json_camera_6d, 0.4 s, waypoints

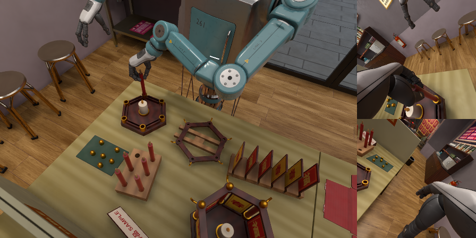R -345 -342 826, -3 60 80, -66 59 -47, 96, tips 15 -12 123, 24 105 124, 6 106 125. L -154 -175 820, -3 60 80, 98 -14 14, 6, tips 15 -35 123, 25 -57 125, 6 -56 124. Base. Camera 1500, 3 -60 -80
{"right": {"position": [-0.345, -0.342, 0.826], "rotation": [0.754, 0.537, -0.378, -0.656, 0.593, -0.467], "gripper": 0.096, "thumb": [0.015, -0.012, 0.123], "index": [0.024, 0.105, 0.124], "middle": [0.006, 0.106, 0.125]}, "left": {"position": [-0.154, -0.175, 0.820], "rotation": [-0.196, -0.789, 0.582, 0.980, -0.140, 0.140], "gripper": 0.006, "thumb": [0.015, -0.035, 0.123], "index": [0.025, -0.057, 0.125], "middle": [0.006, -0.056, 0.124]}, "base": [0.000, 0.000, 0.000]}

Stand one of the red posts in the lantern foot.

{"right": {"position": [-0.345, -0.342, 0.826], "rotation": [0.754, 0.537, -0.378, -0.656, 0.593, -0.467], "gripper": 0.096, "thumb": [0.015, -0.012, 0.123], "index": [0.024, 0.105, 0.124], "middle": [0.006, 0.106, 0.125]}, "left": {"position": [-0.153, -0.164, 0.832], "rotation": [-0.197, -0.788, 0.583, 0.980, -0.144, 0.136], "gripper": 0.000, "thumb": [0.018, -0.053, 0.117], "index": [0.022, -0.047, 0.121], "middle": [0.006, -0.049, 0.121]}, "base": [0.000, 0.000, 0.000]}
